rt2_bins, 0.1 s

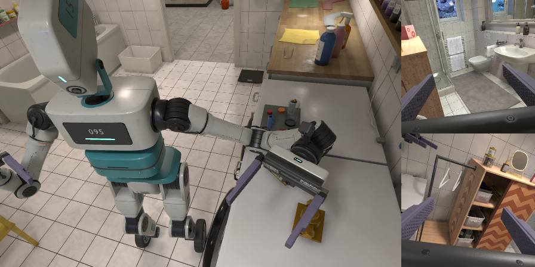R 383 -156 1226, 47 87 -17, 88 -44 20, 128. L 404 474 1233, 80 -59 -12, -59 -81 3, 128. Base. Camera 645 427 1702, -71 -15 -69, -11 99 -10

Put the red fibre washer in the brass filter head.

0 128 128 128 128 128 128 0 128 128 128 128 128 128 0 130 128 133
